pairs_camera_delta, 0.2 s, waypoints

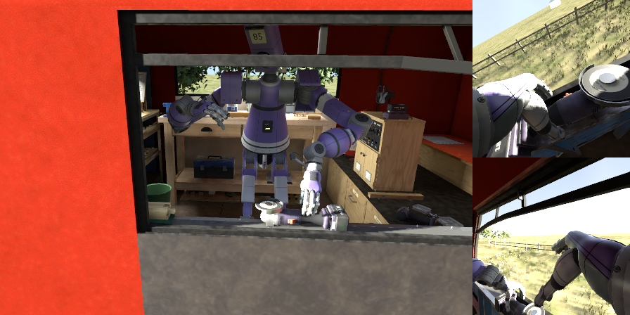R -46 -142 1192, 76 64 -8, 15 -30 -94, 96, tips 15 -12 123, 21 106 124, 4 106 125, -13 107 122. L 257 186 1161, -18 94 28, 3 -28 96, 76, tips 15 -1 124, 21 -93 125, 4 -93 125, -13 -93 121. Base. Camera 1293, 1 -96 -28

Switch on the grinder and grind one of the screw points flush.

R: position x=+0 y=+0 z=+0 thumb thumb_x=+0 thumb_y=+0 thumb_z=+0 index index_x=+0 index_y=+0 index_z=+0 ring ring_x=+0 ring_y=+0 ring_z=+0 | L: position x=-1 y=-9 z=-4 rotation rx=-0.7 ry=+2.4 rz=-6.4 grip=-1 thumb thumb_x=+0 thumb_y=+0 thumb_z=+0 index index_x=+0 index_y=+0 index_z=+0 middle middle_x=+0 middle_y=+0 middle_z=+0 ring ring_x=+0 ring_y=-1 ring_z=+0 | base forward=+0 left=+0 turn_left=+0.0
